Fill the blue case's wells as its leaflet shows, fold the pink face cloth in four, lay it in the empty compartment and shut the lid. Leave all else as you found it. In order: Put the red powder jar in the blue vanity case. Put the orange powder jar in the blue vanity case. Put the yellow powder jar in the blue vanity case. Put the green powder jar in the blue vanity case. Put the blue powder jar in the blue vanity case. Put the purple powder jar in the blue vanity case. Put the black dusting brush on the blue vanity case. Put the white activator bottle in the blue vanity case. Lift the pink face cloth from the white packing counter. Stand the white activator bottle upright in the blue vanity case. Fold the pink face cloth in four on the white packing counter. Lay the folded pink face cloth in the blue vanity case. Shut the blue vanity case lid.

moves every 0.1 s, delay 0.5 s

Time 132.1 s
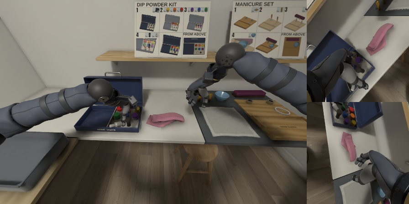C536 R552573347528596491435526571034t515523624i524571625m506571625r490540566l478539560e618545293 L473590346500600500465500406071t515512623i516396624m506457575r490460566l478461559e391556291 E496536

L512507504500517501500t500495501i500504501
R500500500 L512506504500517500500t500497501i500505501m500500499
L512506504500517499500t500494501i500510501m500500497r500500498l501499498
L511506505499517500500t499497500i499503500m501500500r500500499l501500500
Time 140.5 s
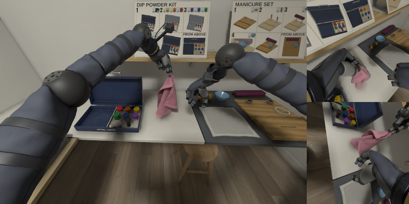C536 R552573347528596491435526571034t515523624i524571625m506571625r490540566l478539560e617545293 L523550382547586478470492405000t511456624i516444627m506455563r490457556l478459551e447533308 E496536

L500492501496486488500
L500493500497486488500
L500493500497485488500
L499493500498485488500
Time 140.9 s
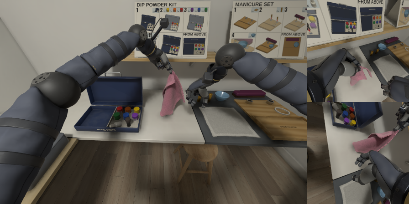C536 R552573347528596491435526571034t515523624i524571625m506571625r490540566l478539560e617545293 L523546383563576482486488402000t510455623i516444627m506455563r490457556l478459551e441534309 E496536

L500493500499486489500
L501494499499489491500
L501496499499493493500
L500498500
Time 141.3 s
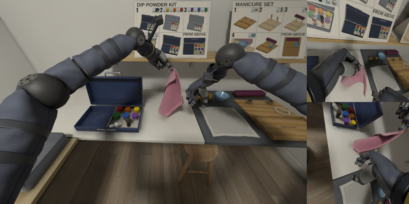C536 R552573347528596491435526571034t515523624i524571625m506571625r490540566l478539560e617545293 L524542384579561495507483402000t510454623i517446626m506455563r490457556l478459551e432534308 E496536

L499499500500499499500
hold
hold
Lt513463476
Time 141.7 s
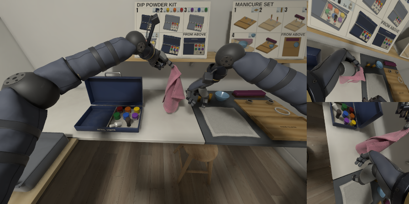C536 R552573347528596491435526571034t515523624i524571625m506571625r490540566l478539560e617545293 L524540384586550508520480404000t509454623i517446626m506455563r490457556l478459551e428533307 E496536

hold
hold
L500500500
hold
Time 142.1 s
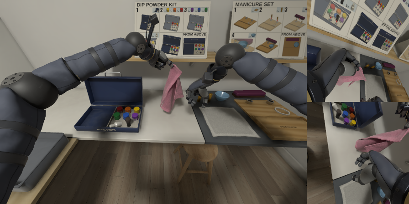C536 R552573347528596491435526571034t515523624i524571625m506571625r490540566l478539560e617545293 L524539384587549509521479404000t508451622i517446626m506455562r490457556l478459551e427533307 E496536

hold
hold
hold
hold
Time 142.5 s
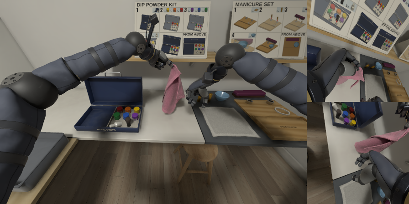C536 R552573347528596491435526571034t515523624i524571625m506571625r490540566l478539560e617545293 L524539384587549509521479404000t508451622i517446626m506454562r490457556l478459551e427533307 E496536

hold
hold
hold
hold
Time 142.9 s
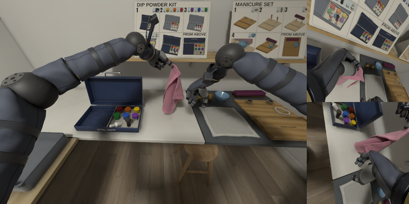C536 R552573347528596491435526571034t515523624i524571625m506571625r490540566l478539560e617545293 L524539384587549509521479404000t508451622i517446626m506454562r490457556l478459551e427533307 E496536

hold
hold
hold
hold
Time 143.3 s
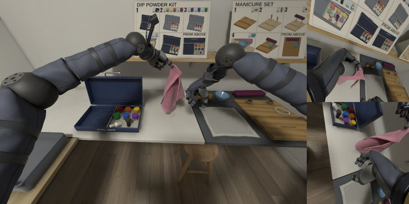C536 R552573347528596491435526571034t515523624i524571625m506571625r490540566l478539560e617545293 L524539384587549509521479404000t508451622i517446626m506454562r490457556l478459551e427533307 E496536

hold
hold
hold
hold
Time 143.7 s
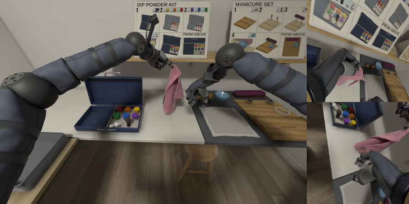C536 R552573347528596491435526571034t515523624i524571625m506571625r490540566l478539560e617545293 L524539384587549509521479404000t508451622i517446626m506454562r490457556l478459551e427533307 E496536

hold
hold
hold
hold
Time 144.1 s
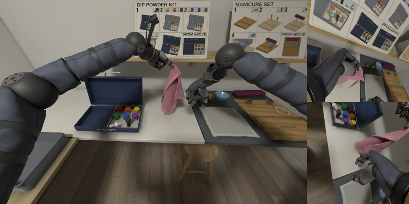C536 R552573347528596491435526571034t515523624i524571625m506571625r490540566l478539560e617545293 L524539384587549509521479404000t508451622i517446626m506454562r490457556l478459551e427533307 E496536

hold
hold
hold
hold
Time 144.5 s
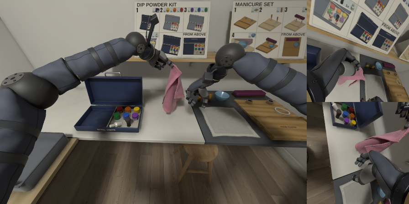C536 R552573347528596491435526571034t515523624i524571625m506571625r490540566l478539560e617545293 L524539384587549509521479404000t508451622i517446626m506454562r490457556l478459551e427533307 E496536

hold
hold
hold
hold
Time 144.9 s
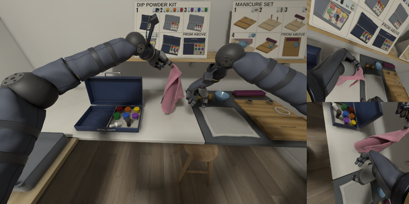C536 R552573347528596491435526571034t515523624i524571625m506571625r490540566l478539560e617545293 L524539384587549509521479404000t508451622i517446626m506454562r490457556l478459551e427533307 E496536

hold
hold
hold
hold
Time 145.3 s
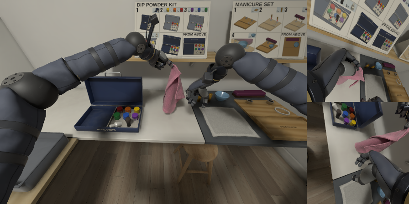C536 R552573347528596491435526571034t515523624i524571625m506571625r490540566l478539560e617545293 L524539384587549509521479404000t508451622i517446626m506454562r490457556l478459551e427533307 E496536

hold
hold
hold
hold
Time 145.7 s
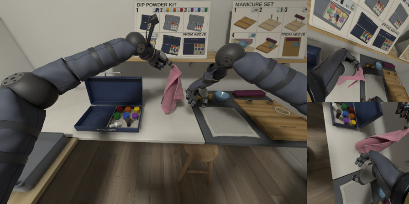C536 R552573347528596491435526571034t515523624i524571625m506571625r490540566l478539560e617545293 L524539384587549509521479404000t508451622i517446626m506454562r490457556l478459551e427533307 E496536

hold
hold
hold
hold
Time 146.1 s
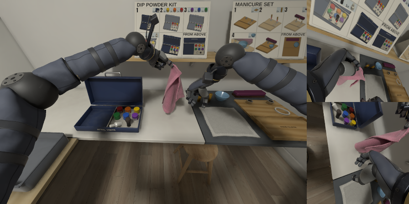C536 R552573347528596491435526571034t515523624i524571625m506571625r490540566l478539560e617545293 L524539384587549509521479404000t508451622i517446626m506454562r490457556l478459551e427533307 E496536

hold
hold
hold
hold
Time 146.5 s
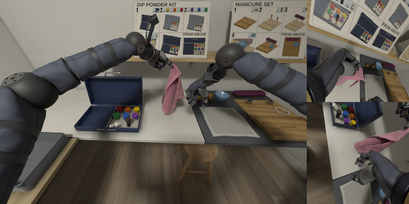C536 R552573347528596491435526571034t515523624i524571625m506571625r490540566l478539560e617545293 L524539384587549509521479404000t508451622i517446626m506454562r490457556l478459551e427533307 E496536

hold
hold
hold
hold
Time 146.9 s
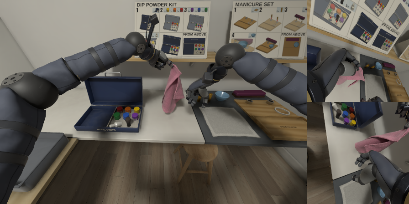C536 R552573347528596491435526571034t515523624i524571625m506571625r490540566l478539560e617545293 L524539384587549509521479404000t508451622i517446626m506454562r490457556l478459551e427533307 E496536

hold
hold
hold
hold
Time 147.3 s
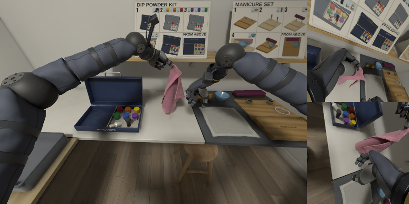C536 R552573347528596491435526571034t515523624i524571625m506571625r490540566l478539560e617545293 L524539384587549509521479404000t508451622i517446626m506454562r490457556l478459551e427533307 E496536

hold
hold
hold
hold
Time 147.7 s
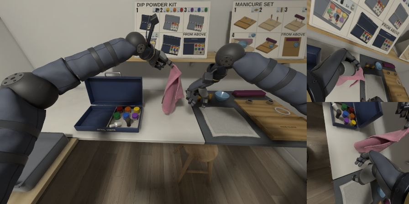C536 R552573347528596491435526571034t515523624i524571625m506571625r490540566l478539560e617545293 L524539384587549509521479404000t508451622i517446626m506454562r490457556l478459551e427533307 E496536

hold
hold
hold
hold
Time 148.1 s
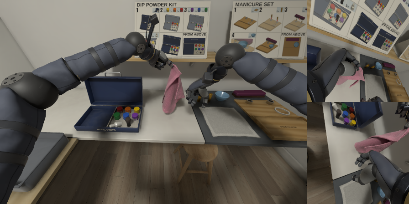C536 R552573347528596491435526571034t515523624i524571625m506571625r490540566l478539560e617545293 L524539384587549509521479404000t508451622i517446626m506454562r490457556l478459551e427533307 E496536

hold
hold
hold
hold
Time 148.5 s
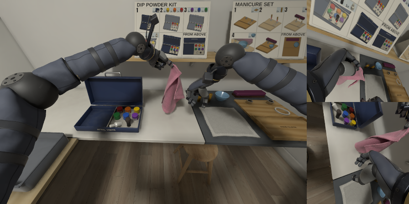C536 R552573347528596491435526571034t515523624i524571625m506571625r490540566l478539560e617545293 L524539384587549509521479404000t508451622i517446626m506454562r490457556l478459551e427533307 E496536

hold
hold
hold
hold
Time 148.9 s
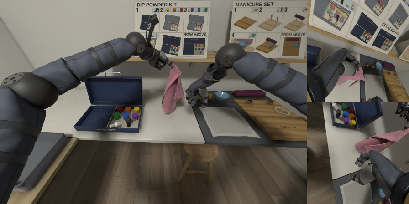C536 R552573347528596491435526571034t515523624i524571625m506571625r490540566l478539560e617545293 L524539384587549509521479404000t508451622i517446626m506454562r490457556l478459551e427533307 E496536

hold
hold
hold
hold
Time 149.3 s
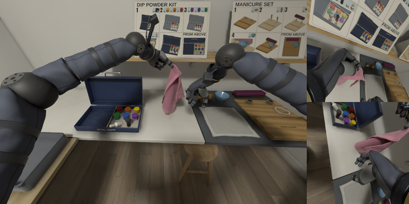C536 R552573347528596491435526571034t515523624i524571625m506571625r490540566l478539560e617545293 L524539384587549509521479404000t508451622i517446626m506454562r490457556l478459551e427533307 E496536

hold
hold
hold
hold
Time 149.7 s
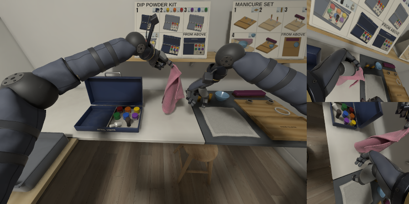C536 R552573347528596491435526571034t515523624i524571625m506571625r490540566l478539560e617545293 L524539384587549509521479404000t508451622i517446626m506454562r490457556l478459551e427533307 E496536

hold
hold
R496500503502499498500
R491500506505499495500t500501500i500501500
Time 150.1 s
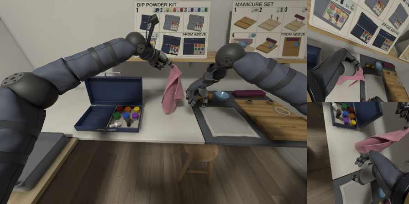C536 R552573347528596491435526571034t515523624i524571625m506571625r490540566l478539560e617545293 L524539384587549509521479404000t508451622i517446626m506454562r490457556l478459551e427533307 E496536

R485500510508499491500t499500500i500499500
R482500512509499489500t500501500i500501500
R480501513510498488500i500499500m500499500
R480501513510498488500i500501500m499500500
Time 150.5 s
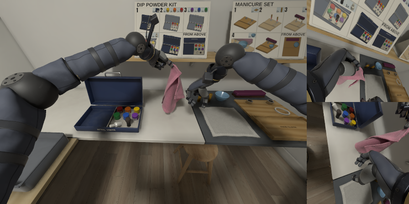C536 R551573348529595492435526571034t515523624i524571625m506571625r490540566l478539560e617545294 L524539384587549509521479404000t508451622i517446626m506454562r490457556l478459551e427533307 E496536

R481501513510499488500t500504499i500498500m500498499r500500499l500500499
R481501513510499487500t501500500i500501500m500501500r500499500l501500500
R480501514510498487500t500504500i500499500m500498500r500500499l501500499
R480502514510498487500t500498501m500499501r500500501l501500500
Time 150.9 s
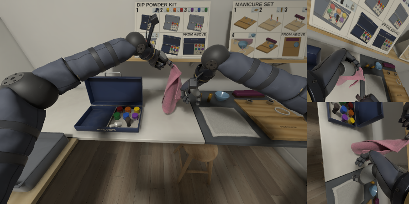C536 R545573353543590504437526573033t515523624i524572625m506571625r490540566l478539560e609542300 L524539384587549509521479404000t508451622i517446626m506454562r490457556l478459551e427533307 E496536

R481502513510498488500t500504499i500498500m500498500r500501500
R481501513510498488500t500498500m501500500r500500501l500500501e471491511
R481501514509499487500m500501500
R482503514509499487500m500501500
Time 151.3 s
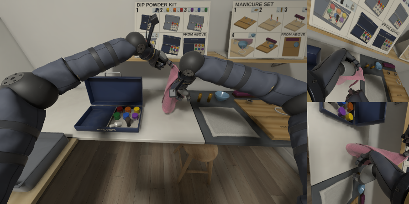C536 R537573359559579518441527576031t515525624i524571625m506571625r490540565l479539559e598539307 L524539384587549509521479404000t508451622i517446626m506454562r490457556l478459551e427533307 E496536

R490506514508498489500
R499509514506498491500
R508510512503499495500
R513510508
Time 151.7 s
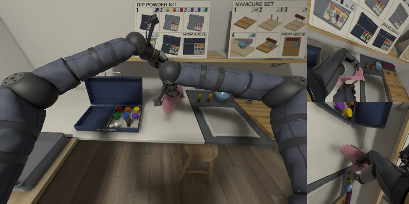C536 R530573365570565528443527578028t515526624i524570625m507569625r490540566l479539560e589537311 L524539384587549509521479404000t508451622i517446626m506454562r490457556l478459551e427533307 E496536

R514509506
R512507505
R507504503
hold
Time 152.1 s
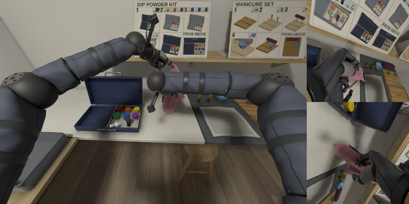C536 R527575371579551536446527580031t515524624i524569625m506570625r490540566l479539560e579536314 L524539384587549509521479404000t508451622i517446626m506454562r490457556l478459551e427533307 E496536

hold
Rt500504500i500497500m500496500
Rt500505500i500496500m500495500
Rt500505500i500496500m500495500
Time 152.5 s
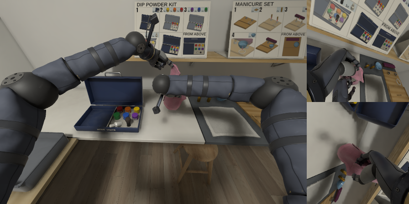C536 R533579374579550536446527580031t515524624i524569625m506570625r490540566l479539560e583539314 L524539384587549509521479404000t508451622i517446626m506454562r490457556l478459551e427533307 E496536

Rt500504500i500496500m500495500
Rt500504500i500496500m500495500
Rt500504500i500496500m500495500
Rt500504500i500496500m500495500
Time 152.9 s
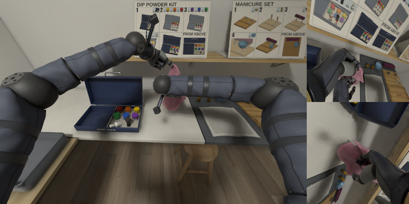C536 R533579374579550536446527580025t515527624i524567625m506567625r490540566l479539560e583539314 L524539384587549509521479404000t508451622i517446626m506454562r490457556l478459551e427533307 E496536

Rt500504500i500496500m500495500
Rt500504500i500496500m500495500
Rt499504500i500496500m500495500
Rt499504500i500496500m500495500
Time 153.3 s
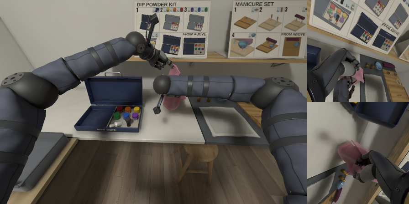C536 R533579374579550536446527580014t515532624i524562625m506561625r490540566l479539560e583539314 L524539384587549509521479404000t508451622i517446626m506454562r490457556l478459551e427533307 E496536

Rt500505500i500495500m500495500
Rt500506500i500495500m500494500
Rt500508499i499494499m500494499
Rt500503499i499493499
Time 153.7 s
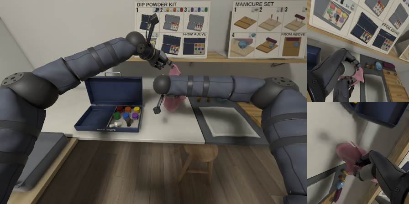C536 R533579374579550536446527580005t516536624i524558625m506555625r490540566l479539560e583539314 L524539384587549509521479404000t508451622i517446626m506454562r490457556l478459551e427533307 E496536

Ri499493498m499496498
Rt501515496i498494498m499492496r500500499l500500499
Rt503533486i496488494m498485491r500500497l500500498
Rt507547475i494481490m497478485l501500497
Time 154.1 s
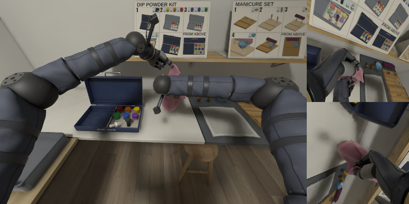C536 R533579374579550536446527580001t515537626i525554626m507552627r490540566l479539560e583539314 L524539384587549509521479404000t508451622i517446626m506454562r490457556l478459551e427533307 E496536

Rt508550470i493479488m496475483r500500497
Rr500500497l501501497
Ri494480489r500500497
Rr500500497l500500498
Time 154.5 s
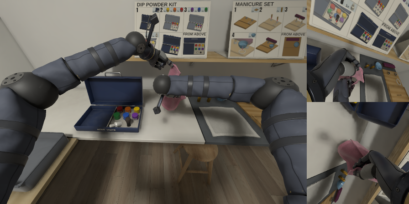C536 R533579374579550536446527580000t514537626i524551626m507551627r490540565l479539559e583539314 L524539384587549509521479404000t508451622i517446626m506454562r490457556l478459551e427533307 E496536

Rr500500497l500500498
Rl500500498
Rr499501498l500501498
Rr499501498l500501498
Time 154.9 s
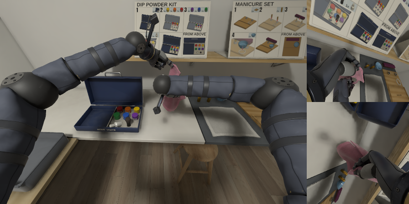C536 R533579374579550536446527580000t513538625i524548624m507551627r491540561l479540555e583539314 L524539384587549509521479404000t508451622i517446626m506454562r490457556l478459551e427533307 E496536

hold
Rr500501499l500501499
hold
Rr500502499l500501499
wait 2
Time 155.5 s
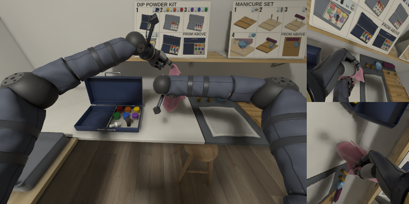C536 R533579374579550536446527580000t513538625i523549625m507551627r490541557l479540552e583539314 L524539384587549509521479404000t508451622i517446626m506454562r490457556l478459551e427533307 E496536

hold
hold
hold
hold
